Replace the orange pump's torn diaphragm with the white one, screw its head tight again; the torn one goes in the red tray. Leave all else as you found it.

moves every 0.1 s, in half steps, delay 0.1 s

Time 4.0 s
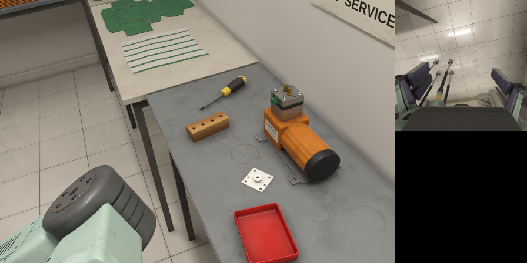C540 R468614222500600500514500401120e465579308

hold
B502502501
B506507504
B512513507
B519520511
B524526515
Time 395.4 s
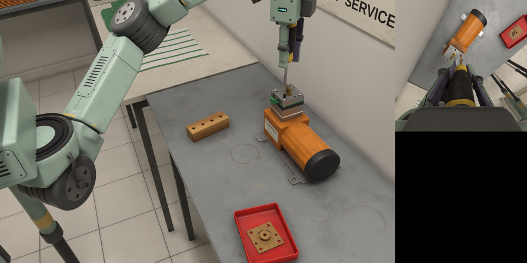C540 R539598423499600500438500422024e460577435

R502508501499626502500e501504503
R502508501499622502500e501504503
R500508500499624502500e500506504
R500508500500626500500e500506504
R500508500499624502500e500506504
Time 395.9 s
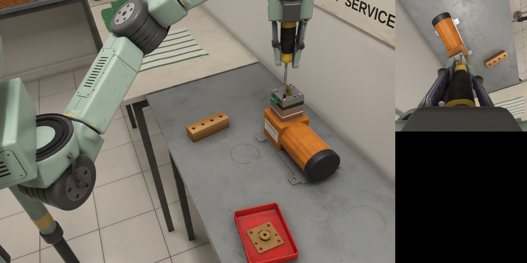C540 R539598423501600501403500523024e459578435

R502508501499614502500e501506503
R502508501499574502500e501506503
R500508500499532502500
hold
hold
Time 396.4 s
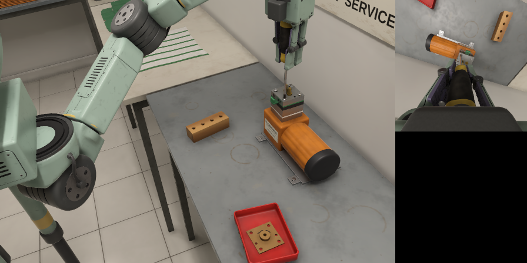C540 R539598423501600501437500578024e459579435

R502496501499488502500
R502488501499470502500e499482490
R500486500500434500500e493474489
R498492499501398498500e490474489
R500498500500380500500e489478491
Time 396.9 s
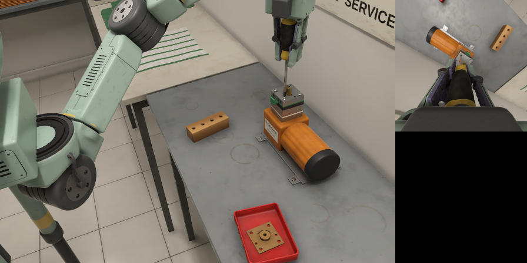C540 R539596423500600501414500551024e459576434

R500500500500380500500
R500500500500378500500e490476489
R500500500500378500500e495486492
R500498500500376500500
R500500500500378500500
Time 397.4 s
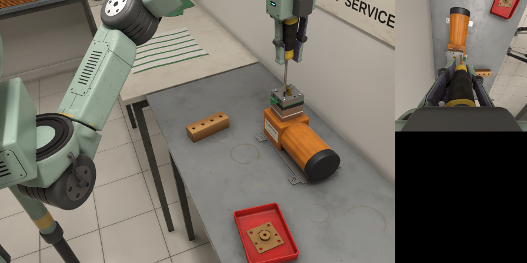C540 R539596423499600500416500445024e457570431

R500500500500378500500e502504501
R500498500501376498500
R500500500500380500500e502504501
R500500500500378500500
R500500500500376500500e501506503
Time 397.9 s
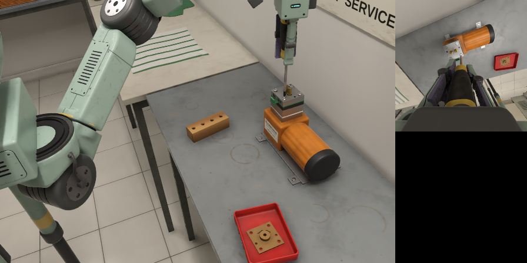C540 R539596423499600500512500401024e457570431

R500500500500378500500
R500500500500380500500e501504503
R500500500500378500500
R500500500500380500500e496502502
R499498502500378500500
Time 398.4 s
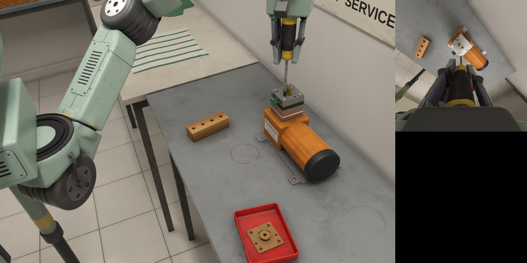C540 R539596423500600499595500468024e456570432

R499500502500376500500e498502503
R500502500501382498500
R500510500501414498500
R500516500500450500500
R500514500500478500500
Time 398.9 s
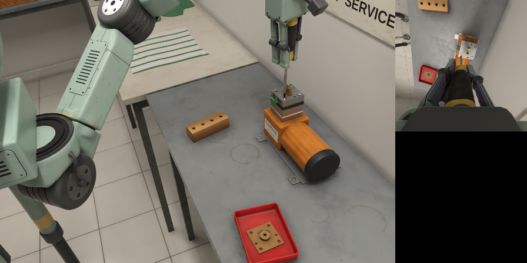C540 R539598423501600500582499558024e455570432

hold
hold
R502508501499514502500
R502508501499530502500
R500508500499554502500
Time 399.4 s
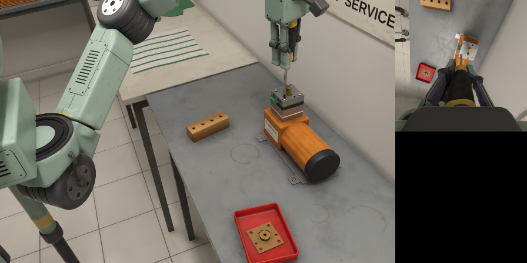C540 R539598423501600499581499558024e455570432

R500508500500574500500
R500508500500582500500
R502508501499586502500e511518505
R502508501499586502500e510516503
R502508501499586502500e510518506
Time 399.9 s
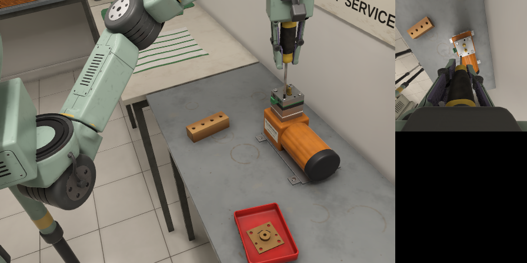C540 R539598423501600499600499495024e457575434

R500508500500586500500e509518508
R500508500500584500500e508518507
R500508500500586500500e507512504
R502508501501586503500e507506500
R502508501501586503500e505502499
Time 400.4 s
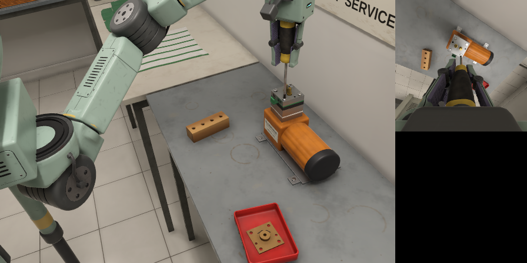C540 R539598423500600499568499427024e459578435

R502508501499586502500e500502500
R500508500500586500500e499502502
R500508500500588500500e499502502
R500508500502588501500e502502501
R502508501501582503500e502502501
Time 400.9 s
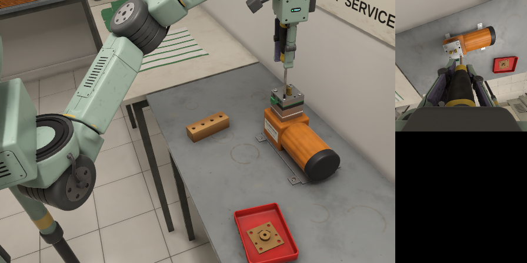C540 R539598423500600500500500400024e459578435

R502508501499568502500e502502501
R500500500500476500500e497502501
R500500500
hold
hold
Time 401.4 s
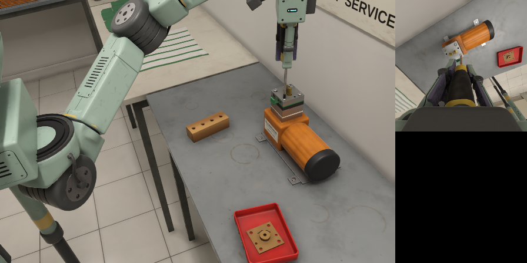C540 R539598423499600500489500401024e460578435

hold
R500490500
R499478502500498500500e496478488
R493466503501492498500e488466486
R481454507502484497500e478464489
R463478515499468497500e460480508
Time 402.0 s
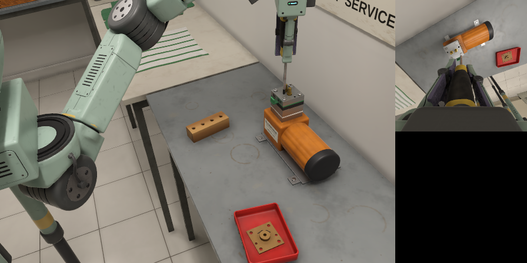C540 R538594423500600500493500400024e459574433

R450504528498450499500e438492525
R433520537497436498500e420500536
R425528539497432498500e407502537
R421542541497430498500e402506534
R421550541496430500500e399508527
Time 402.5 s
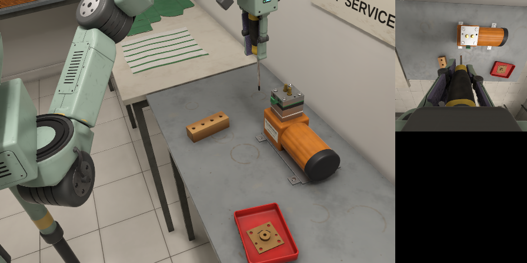C540 R522597431503600499543498410024e441572439

R421556541496434500500e407528530
R421560541496436500500e412546533
R424568540496440500500e410546525
R429568536496450500500e415534514
R439564531497464501500e426528506
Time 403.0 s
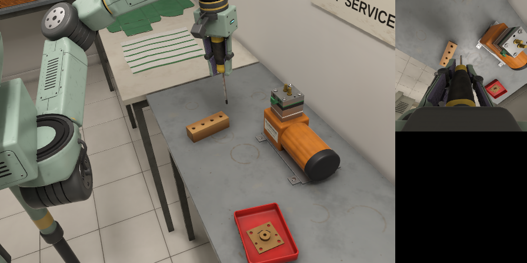C540 R502613442505600498586495448024e415580447

R452558525497474501500e441526504
R468546518499486502500e461520502
R482530510500494500500
R492514505500498500500
hold
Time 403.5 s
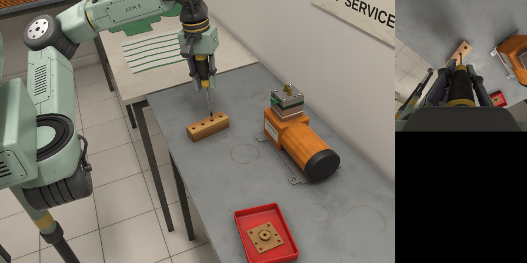C540 R492625447505600497593494464024e401586448

hold
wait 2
R500502500
R500508500
R499512502
R499512502
